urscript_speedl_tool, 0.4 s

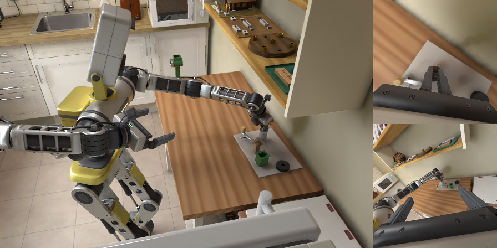R -97 562 719, 66 30 69, 67 20 -72, 110. L 353 941 1167, 36 89 27, 58 1 -81, 13. Base. Camera 1854, -1 62 79, 100 2 0

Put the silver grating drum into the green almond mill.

speedl(in_tool([0.000, 0.000, 0.000, 0.00, 0.00, 0.00]), a=5) # right
rq_move(0) # right
speedl(in_tool([0.029, -0.023, -0.084, -0.12, 0.02, -0.34]), a=5) # left
rq_move(241) # left
set_base([0.000, 0.000, 0.000])
